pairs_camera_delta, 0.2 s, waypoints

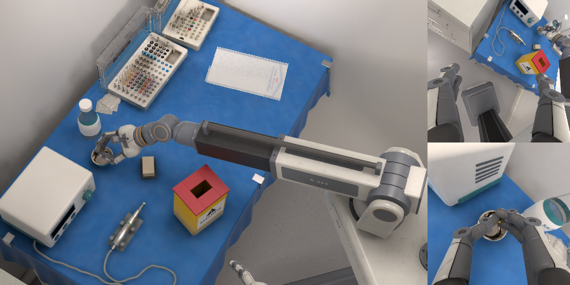R -331 24 1818, -82 26 51, -23 -97 11, 0, tips 0 -8 144, 12 3 144, -12 6 146. L 38 340 1341, -49 9 87, 8 -98 15, 126, tips 0 75 145, 12 -74 147, -12 -74 147. Camera 1682, 7 -48 -87

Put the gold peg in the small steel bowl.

R: position x=-1 y=+5 z=+10 rotation rx=+0.2 ry=-0.4 rz=-0.4 thumb thumb_x=+0 thumb_y=+6 thumb_z=-2 index index_x=+0 index_y=-1 index_z=-1 middle middle_x=+0 middle_y=-6 middle_z=-3 | L: position x=+1 y=+0 z=+0 rotation rx=+0.0 ry=+0.0 rz=+0.0
